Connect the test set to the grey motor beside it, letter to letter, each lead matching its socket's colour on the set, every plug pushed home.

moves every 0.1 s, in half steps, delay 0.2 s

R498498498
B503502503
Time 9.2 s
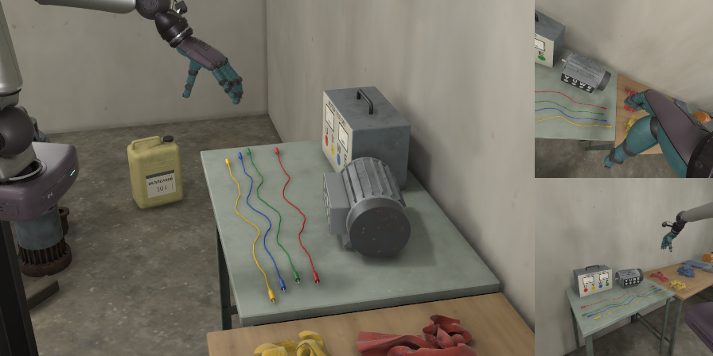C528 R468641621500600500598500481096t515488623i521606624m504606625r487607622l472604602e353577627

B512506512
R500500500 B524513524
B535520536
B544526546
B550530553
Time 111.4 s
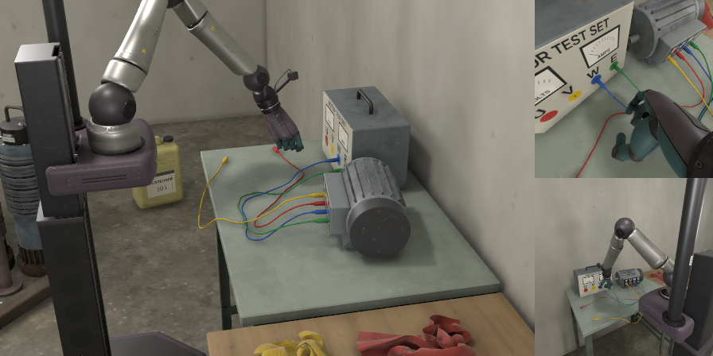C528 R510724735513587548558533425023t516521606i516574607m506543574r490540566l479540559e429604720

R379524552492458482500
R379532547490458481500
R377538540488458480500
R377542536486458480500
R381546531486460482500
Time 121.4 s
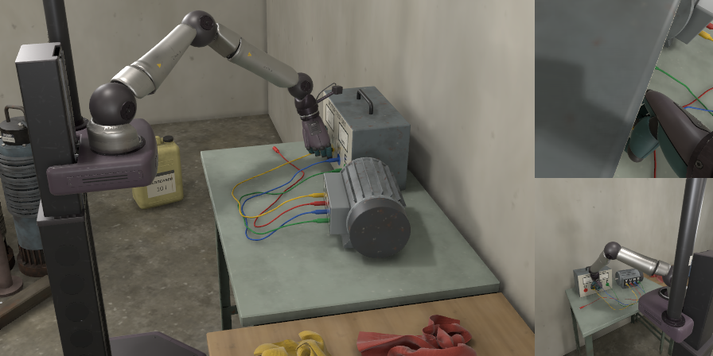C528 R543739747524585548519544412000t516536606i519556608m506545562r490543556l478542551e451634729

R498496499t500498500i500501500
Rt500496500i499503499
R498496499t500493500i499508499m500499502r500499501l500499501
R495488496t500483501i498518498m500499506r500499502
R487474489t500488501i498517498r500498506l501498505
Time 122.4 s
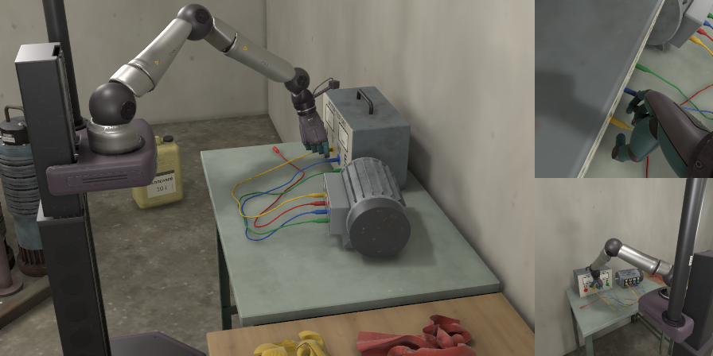C528 R539732746524584548521544413025t516520607i516575607m506544572r490540562l478540557e446625728

R454496519493446484500r500501502
R458506526494440483500
R461512530495436481500
R462514530493434480500
R461516530493432480500r500500501
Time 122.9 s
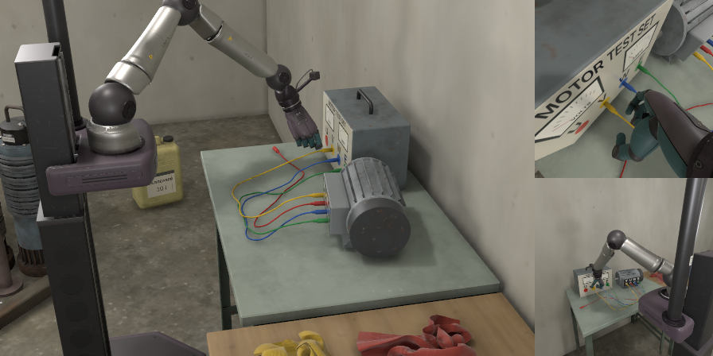C528 R529729749514585551554537424023t516521607i516573608m506544574r490540565l478539560e440617726

R460516532493432480500
R460516532495434481500
R458516535495434481500
R458516535495434481500
R456516536493434480500
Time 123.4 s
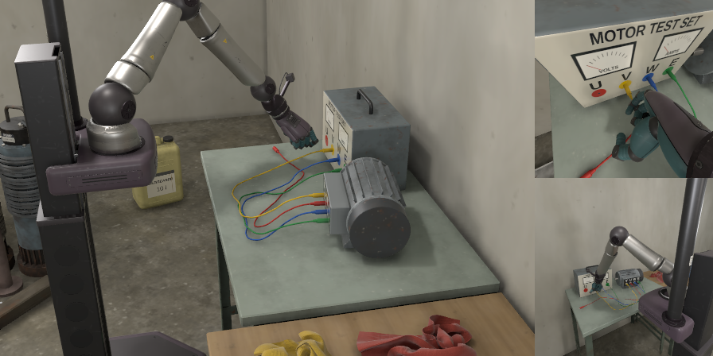C528 R521733756501586550588523458023t516521607i516573608m506544574r490540566l478539560e443614721

R455516538493432480500
R453518538492434482500
R454520536494436483500
R457522535496440483500
R463522529497450486500e526520493
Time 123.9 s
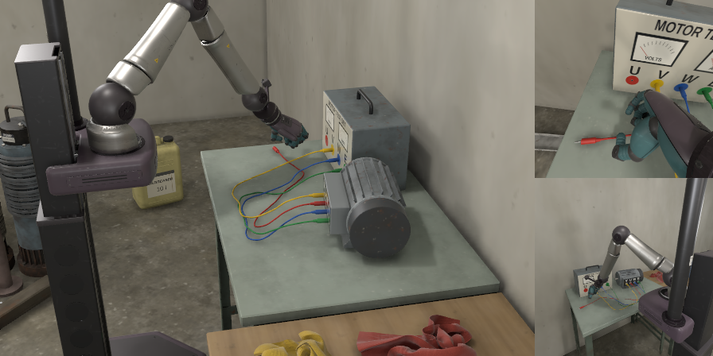C528 R511737764491590543600508505023t516521607i516573608m506544574r490540566l478539560e450614717

R472524521497460490500e522522500
R482522512498474493500e516520504
R492518505
hold
hold
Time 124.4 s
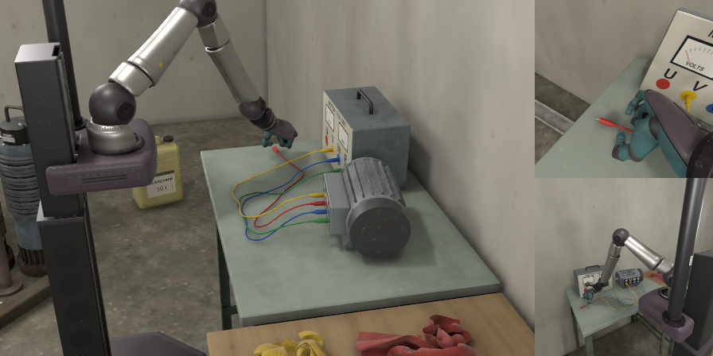C528 R505743769486592536593500536023t516521607i516573608m506544574r490540566l478539560e454618716

R499500497500500500500
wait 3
R498504506t501505500i501495500
R501510515
R501520530i501495500
R503528537i501495500
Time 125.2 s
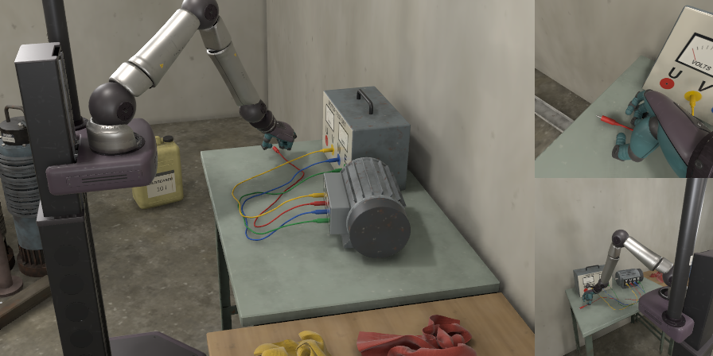C528 R505744770486592536593500537019t516523607i517571608m506544574r490540566l478539560e454619717

R500532534i500495500
R499528525t500502500i500495500
R497522514t500503500i500495500
R498514506t501504500i501495500
R497508501t501504500i501495500
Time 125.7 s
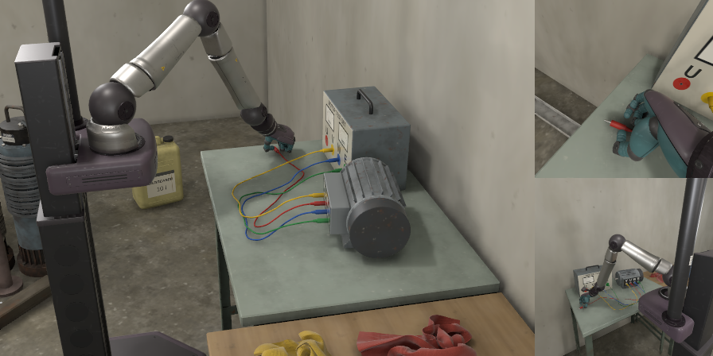C528 R505750777486592536593500537012t517527607i518563608m506544574r490540566l478539560e454626722

R498504499t501504500i501495500
Ri500495500
R499502497t500503500i500495500
R499502497t500499499i500499499
Rt501510494i502491493m500500498r500501498l501500499
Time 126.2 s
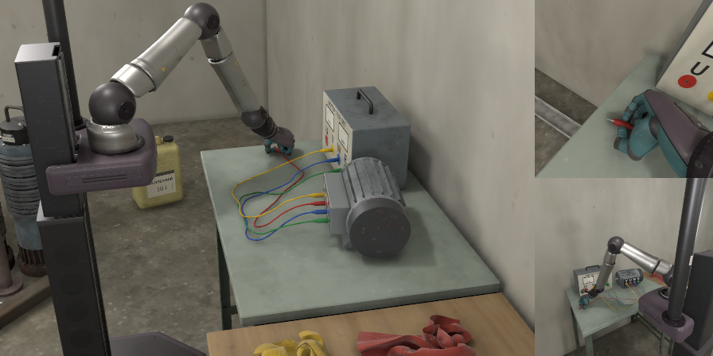C528 R505752777486592536593500537003t518532607i519556608m506544574r490540566l478539560e454627723

Rt502520488i504482486m500500497r500500497l501500497
Rt503526483i506478482m500500497r500500497
Rt502524484i505478483m500500497r500500497l501500497
R498500499t503525484i506476482m500500497r500500497
Rt502521487i505479485m500500497r500500497l500500498
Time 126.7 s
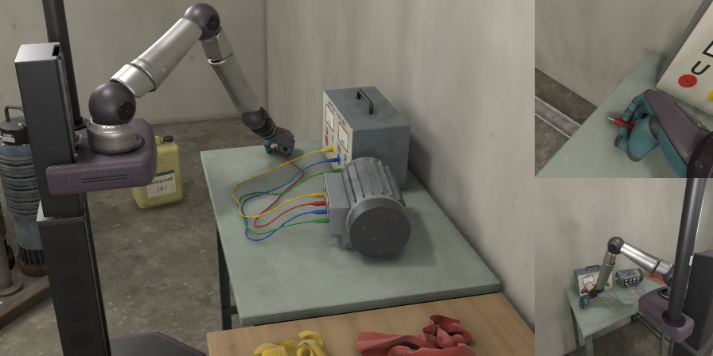C528 R505752777486592536593500537000t519535605i519555607m507544571r490540563l479540557e454628723

Rt502519488i505480486m500500497r500500497l500500498
Rt502522485i505478483m500500497l500500498
Rt503524483i506476481m500500497r500501497l500501498
R498498499m500500497l500501498
R499492497m500500497l500501498
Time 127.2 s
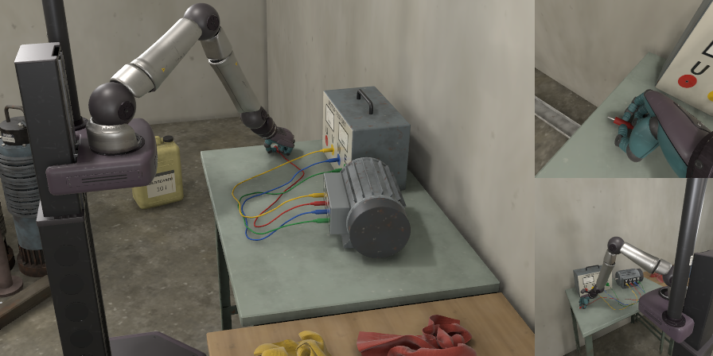C528 R505752777486592536593500537000t518535606i519555607m507544566r490540559l479540554e454628723

R500476496m500501498r500501499
R503460493501504503500t502523484m500501498l500501499
R513446484502514507500t502519488i505480485m500501498r500501498l500501499
R527440474502524511500t501515491i504483489m500501498l500501498
R544446459502540518500t500511494i503487492r499501498
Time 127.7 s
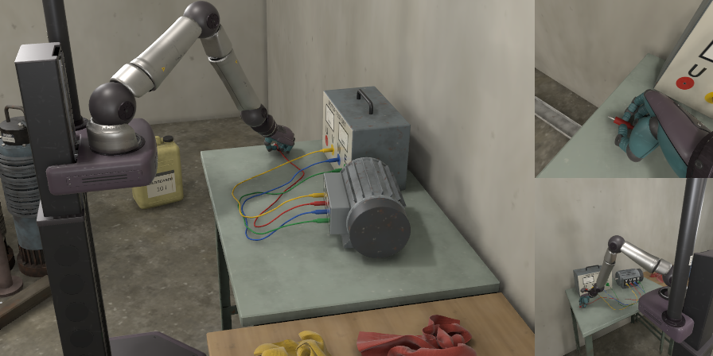C528 R505749777485592536593501536000t518535606i519555608m507545563r490541557l478541551e454623720

R557458447502550522500t500510494r499502499
R561468442501560524500m500500501
R561474442503564525500
R549478450503566525500
R539484461504568523500
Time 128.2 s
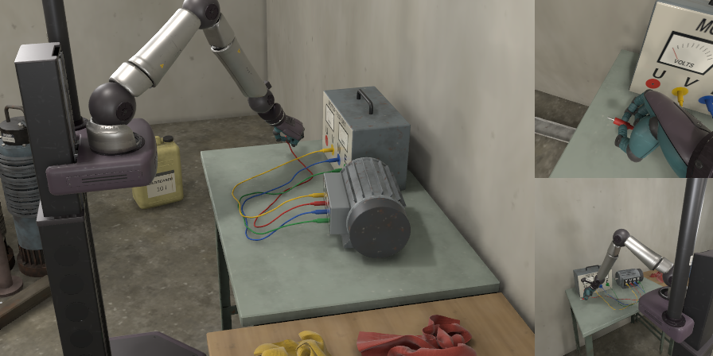C528 R516739768486589543599514504001t518535606i519555608m507546561r490543555l478542550e455617714

R520488476503568520500t500513493i503486491m500499501r500500501l500500501
R510494487502568518500t501514492i504485490
R501496492502568518500t501517490i504483487e445522558
R498496495502570518500t502519488i505480485e452526552
R498496495502570518500t502520487i505479484
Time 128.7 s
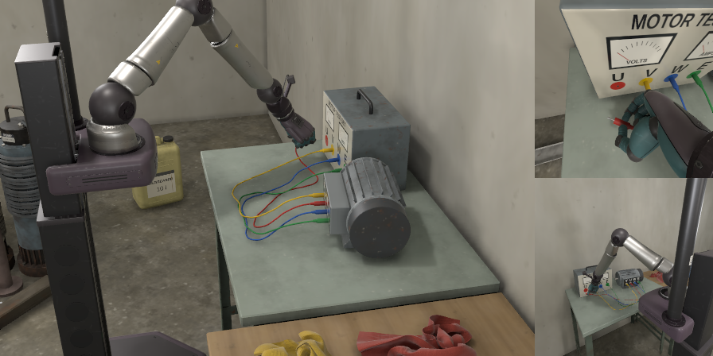C528 R523737762495586550585530457000t518535606i519555608m507545563r490543556l478542550e447618722

R497496497502570516500t502521486i505478483
R498496495502570516500t502518489i505481486m500501499r500500499
R499498497502568516500t501514492i504485489r500501499
R505500498502562516500t501511494i503487491
R511504500501552513500t500512493i503486490
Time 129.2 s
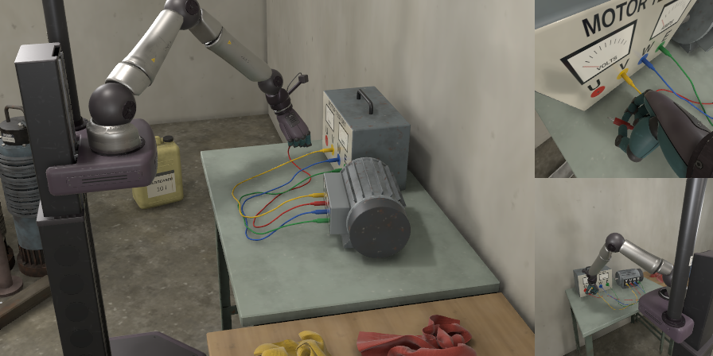C528 R523736761510586551548540422000t518535606i519555608m507545562r490543555l477542550e440624731

R521508502501536509500t501511494i503487491
R527512502500522506500r500499500l501500500
R527512502501512503500m500499501
R521508502
R510504502
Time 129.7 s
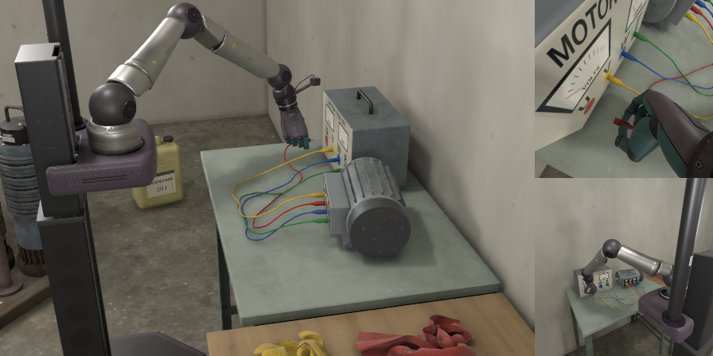C528 R527738762519587546519543412001t518534606i519555608m507546562r490543555l478542550e443632733

hold
hold
hold
R518496498501500496500
R536496501501500492500
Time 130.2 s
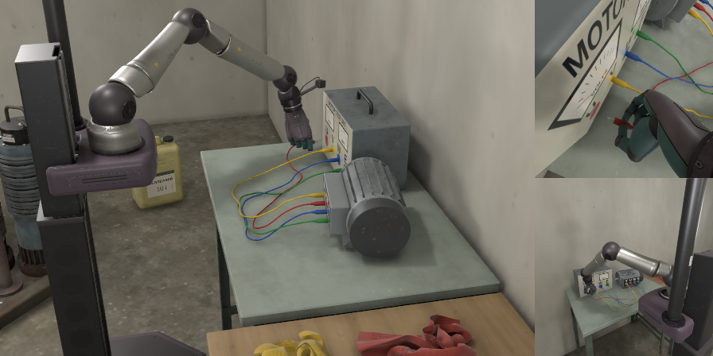C528 R529739762519586547517544412000t518534606i519555608m507545563r490543555l478542550e445633733

R540496501
R529498503
R517498500
R513498501
hold
